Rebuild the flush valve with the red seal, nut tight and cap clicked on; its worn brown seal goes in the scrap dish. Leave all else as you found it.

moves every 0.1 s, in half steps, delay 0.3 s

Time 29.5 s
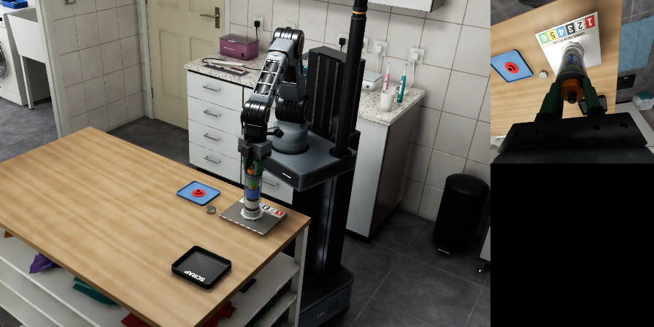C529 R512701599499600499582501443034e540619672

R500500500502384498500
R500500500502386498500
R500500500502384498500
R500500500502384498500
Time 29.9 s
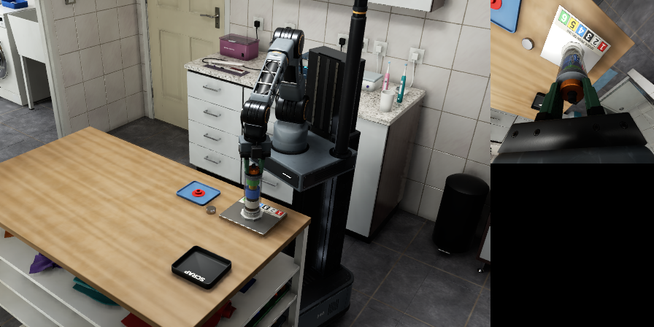C529 R512701599499600499597501523034e540619672

R500500500502384498500
R500500500502384498500
R500500500502384498500
R500500500502384500500
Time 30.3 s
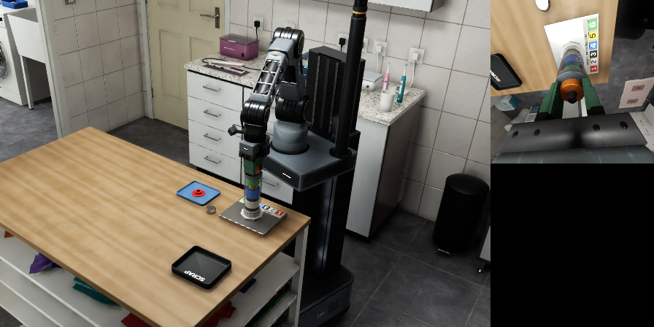C529 R512701599499600499548501588034e540619672

R500500500502384500500
R500500500502388500500
R500500500502406500500
R500500500502428500513
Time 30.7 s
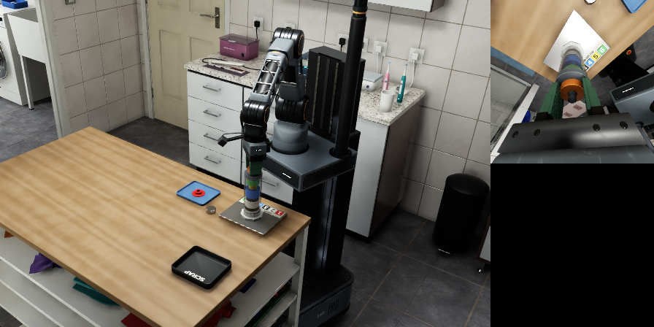C529 R512701599500600499467501594034e540619672

R500500500502460500500
hold
hold
R500500502500500500500
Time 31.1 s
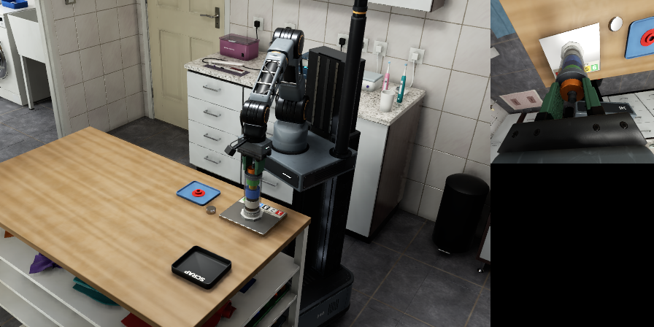C529 R512701599500600499418500558034e540619672

hold
R500498500500504500500
R500500500500526500500
R500500500500552500500
